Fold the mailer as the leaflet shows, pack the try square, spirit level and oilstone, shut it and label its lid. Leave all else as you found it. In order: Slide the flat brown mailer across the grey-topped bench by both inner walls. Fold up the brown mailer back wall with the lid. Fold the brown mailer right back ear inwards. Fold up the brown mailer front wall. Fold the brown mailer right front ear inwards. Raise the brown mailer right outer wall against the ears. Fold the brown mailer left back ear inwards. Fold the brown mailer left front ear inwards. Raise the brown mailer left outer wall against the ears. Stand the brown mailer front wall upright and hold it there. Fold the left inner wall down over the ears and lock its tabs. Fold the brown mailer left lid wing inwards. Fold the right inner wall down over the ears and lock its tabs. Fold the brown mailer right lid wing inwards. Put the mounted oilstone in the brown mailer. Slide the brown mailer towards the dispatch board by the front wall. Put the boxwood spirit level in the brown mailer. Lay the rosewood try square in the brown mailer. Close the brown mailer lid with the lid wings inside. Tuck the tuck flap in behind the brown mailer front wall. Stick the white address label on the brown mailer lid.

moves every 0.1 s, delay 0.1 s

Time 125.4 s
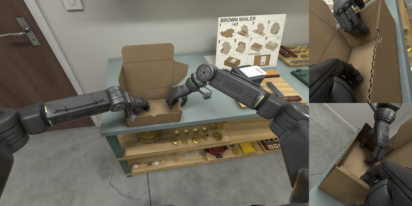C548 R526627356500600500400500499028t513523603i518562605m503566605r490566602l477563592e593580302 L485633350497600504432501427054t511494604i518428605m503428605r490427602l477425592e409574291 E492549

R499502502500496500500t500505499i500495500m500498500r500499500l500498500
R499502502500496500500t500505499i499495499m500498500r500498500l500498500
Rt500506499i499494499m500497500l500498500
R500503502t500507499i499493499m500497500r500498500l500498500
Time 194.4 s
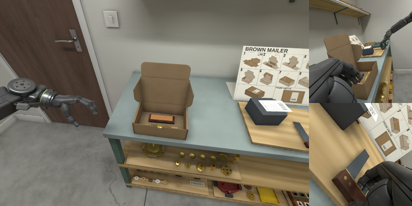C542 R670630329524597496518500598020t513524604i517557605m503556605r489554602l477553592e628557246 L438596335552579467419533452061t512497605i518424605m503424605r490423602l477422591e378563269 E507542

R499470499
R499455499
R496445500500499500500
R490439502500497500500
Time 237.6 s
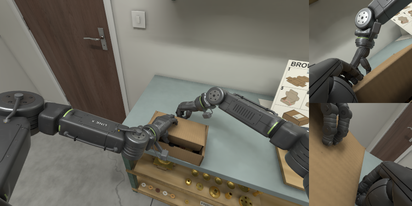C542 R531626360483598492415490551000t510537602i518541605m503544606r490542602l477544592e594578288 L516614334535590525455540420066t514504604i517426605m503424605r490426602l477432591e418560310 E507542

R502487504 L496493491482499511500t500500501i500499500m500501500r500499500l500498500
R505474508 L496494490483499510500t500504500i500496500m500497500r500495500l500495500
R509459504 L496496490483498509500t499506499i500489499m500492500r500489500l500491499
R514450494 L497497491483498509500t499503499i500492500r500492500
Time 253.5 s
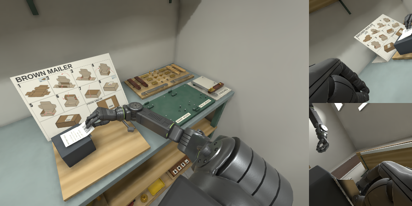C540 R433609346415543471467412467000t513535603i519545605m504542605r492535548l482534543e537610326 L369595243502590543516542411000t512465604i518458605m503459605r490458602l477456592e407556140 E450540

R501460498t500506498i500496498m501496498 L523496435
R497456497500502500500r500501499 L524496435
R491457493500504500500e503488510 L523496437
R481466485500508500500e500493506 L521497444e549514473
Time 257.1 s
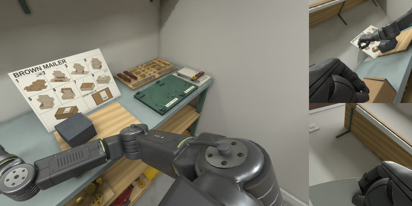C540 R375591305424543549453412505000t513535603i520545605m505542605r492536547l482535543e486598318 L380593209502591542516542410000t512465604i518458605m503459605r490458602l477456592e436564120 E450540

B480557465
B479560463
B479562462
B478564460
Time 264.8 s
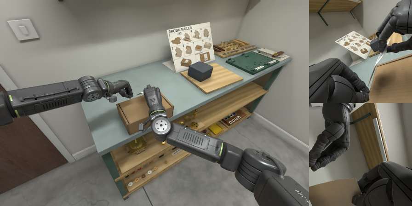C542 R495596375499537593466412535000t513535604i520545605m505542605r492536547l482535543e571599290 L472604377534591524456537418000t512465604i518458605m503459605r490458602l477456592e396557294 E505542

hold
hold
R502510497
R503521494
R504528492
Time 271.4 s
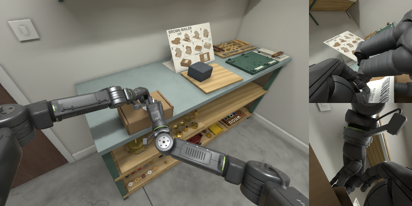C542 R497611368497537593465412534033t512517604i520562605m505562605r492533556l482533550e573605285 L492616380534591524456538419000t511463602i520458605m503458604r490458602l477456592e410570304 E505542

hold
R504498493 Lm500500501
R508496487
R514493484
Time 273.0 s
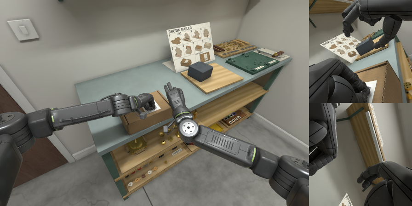C542 R517598374497537593465412534054t512506604i520572605m505572605r492533556l482533550e590596283 L498616369533591525456538419000t511463602i519459605m503457605r490458602l477456592e409575301 E505542

Lm501502500
Lm501503500
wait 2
L500493499
L497481497m500502500
L488470492t500506501i501495501m500496500r499494501l498494501e487478497
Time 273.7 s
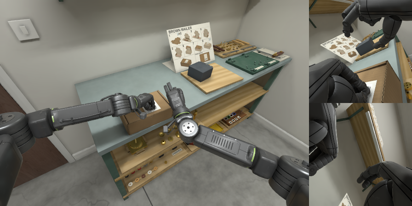C542 R517598374497537593465413534054t512506604i520572605m505572605r492533556l482533550e590596283 L498615369533591524456538418000t511463602i519459605m503458606r490458602l477456592e408573301 E505542

L477465486t500518502i501484503m500487501r499485501l497485501
L466464479t500525501i501477501m499479501r500476501l499479500
R500499498 L459466476i501477500m500480499r501483499l501484499
L457468475t501511500i499485499m500487499l501490499
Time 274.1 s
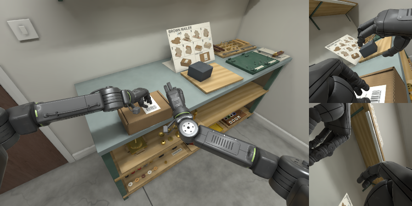C542 R517598373496537593465412534054t512506604i520572605m505572605r492533556l482533550e590596283 L488603363533591524456538418033t511485604i520440607m503439606r489437603l475437593e398565295 E505542

L459470477i498493498r500495499l502494499
L467475480l501496499
L475481485
L485488490t501499501
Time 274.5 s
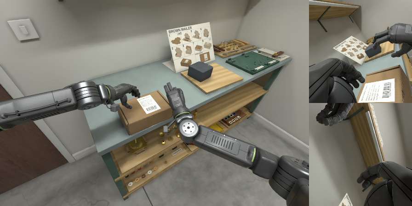C542 R517598374496537593465412534054t512506604i520572605m505572605r492533556l482533550e590596283 L477594357534591524456538418043t512489604i518433605m503433605r489433602l477431592e388560285 E505542

hold
hold
hold
hold
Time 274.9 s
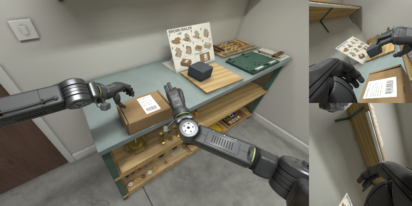C542 R517598374497537593465413534054t512506604i520572605m505572605r492533556l482533550e590596283 L474592355534591524456537418043t512488605i518433605m503433605r489432602l477430591e387559283 E505542

R510490500t500495500i500505500m500505500 L491495492t500506500i500495500m500494500r500495500l500495500
R521480502t500490500i500510500m500511500 L480490484t500511500i500489500m500489500r500489500l500491499
R532469504t501485499i500513499m500515500 L468484475t500516500i500485500m500484500r500487500l500488497
R536465505t501488499m500513500 L463482471t500517499i500483499m500483500r500483500l500488495
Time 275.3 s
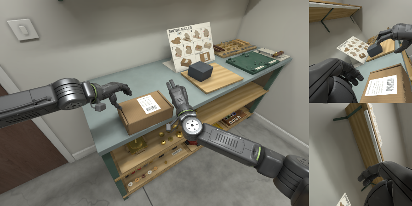C542 R524592375496537593465413534078t513494604i520584605m505585605r492533556l482533550e594593282 L466589350533591524456538418070t512502605i518419606m503420606r489420602l477419590e382557277 E505542

R534467505i500505500 L466483473t500517495i500483496m500483497r500483497l500489494
R527474504i500503500 L473487479t500512495m500488496r500487496
R517484502i500502500 L484492487i499495497l500495497
Ll500497498
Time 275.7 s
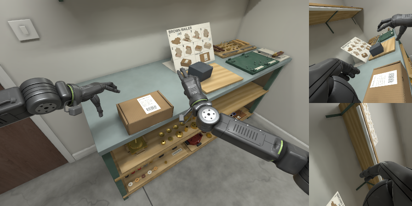C542 R532584377496537593465413534081t513490603i520588605m505590605r492533556l482533550e601587281 L458585344534591524456538418081t512516600i518409603m503406602r489405599l477411585e377555265 E505542

Ll500497498
Ll500497498
hold
hold
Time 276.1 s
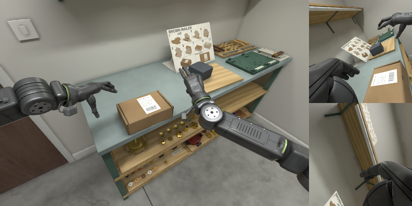C542 R532583377496537593465413534081t513490603i520589604m505590605r492533556l482533550e601586280 L457585344534591524456537418081t512516600i517409603m503405602r489404599l477408583e376555264 E505542

Ll500499499
hold
R501499498
Ll499497498
hold
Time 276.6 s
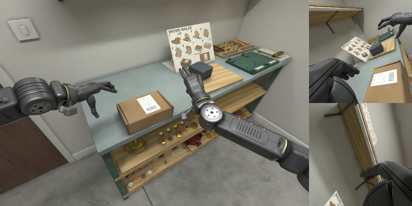C542 R532583376496537593465413534081t513490603i520589604m505590605r492533556l482533550e602586280 L458585344534591524456537418081t512517600i517408603m503405602r489404599l477408583e376555264 E505542

Ll499498498
hold
Ll500501500
hold
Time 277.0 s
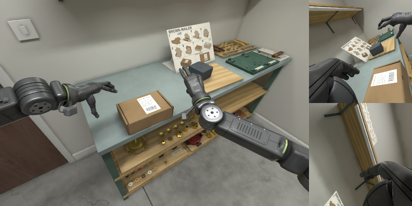C542 R532583376497537593465413534081t513490603i520589604m505590605r492533556l482533550e602586280 L458585344534591524456537418081t512517600i517408603m503405602r489404599l476407581e376555264 E505542

hold
Ll500500501
hold
hold
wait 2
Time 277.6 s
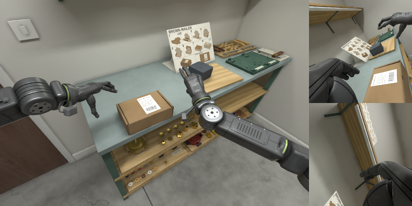C542 R532583376497537593465413534081t513490603i520589604m505590605r492533556l482533550e602586280 L458585344534591524456537418081t512517600i517408603m503405602r489404599l476407582e376555264 E505542

hold
hold
hold
hold
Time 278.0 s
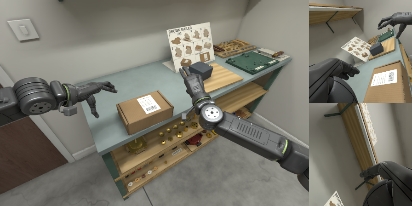C542 R532583376497537593465413534081t513490603i520589604m505590605r492533556l482533550e602586280 L458585344534591524456537418081t512517600i517408603m503405602r489404599l476407582e376555264 E505542

hold
hold
hold
hold
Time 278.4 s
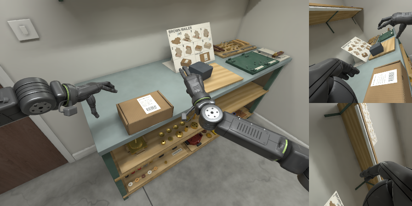C542 R532583376497537593465413534081t513490603i520589604m505590605r492533556l482533550e602586280 L458585344534591524456537418081t512517600i517408603m503405602r489404599l476407582e376555264 E505542

done
